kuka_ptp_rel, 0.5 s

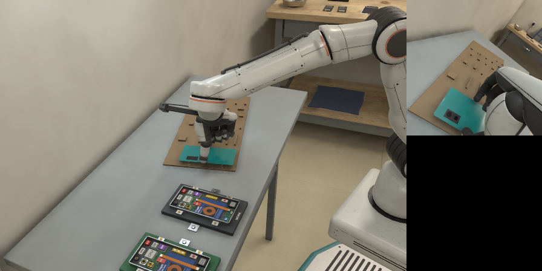R joints -44 17 95 -63 90 91, 549 288 30, 6 7 -100, 51 -86 -3, 41, tips 21 23 171, 21 110 172, 9 62 106, -14 57 94, -30 55 85. Torso joints 345. Base. Camera -74 927 706, 58 -58 -57, -74 -67 -5

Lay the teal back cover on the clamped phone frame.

PTP_REL {A1 -0.03, A2 0.23, A3 0.26, A4 0.12, A5 -0.47, A6 0.51}
GRIP(41.5)
SET_thumb({thumb_x -0.1, thumb_y 0.1, thumb_z -0.4})
SET_index({index_x 0.7, index_y 1.1, index_z -0.1})
